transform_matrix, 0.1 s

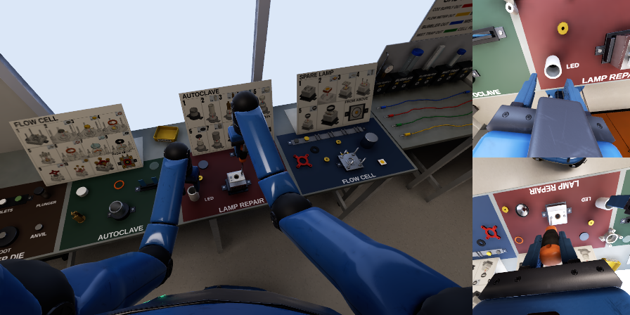R 591 7 246, 0 0 -100, -33 95 0, 32. L 507 211 112, 0 0 -100, -5 -100 0, 56. Base. Camera 102 4 910, 57 3 -82, 6 -100 0
right matrix: -0.946 -0.325 -0.005 0.591 -0.325 0.946 0.000 0.007 0.005 0.002 -1.000 0.246; gripper: 0.032
left matrix: 0.999 -0.055 0.002 0.507 -0.055 -0.999 0.000 0.211 0.002 0.000 -1.000 0.112; gripper: 0.056
base: 0.000 0.000 0.000

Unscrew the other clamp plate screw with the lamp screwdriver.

right matrix: -0.985 0.174 -0.003 0.590 0.174 0.985 0.002 0.006 0.003 0.001 -1.000 0.246; gripper: 0.000
left matrix: 0.999 -0.055 0.003 0.507 -0.055 -0.999 0.000 0.211 0.003 0.000 -1.000 0.112
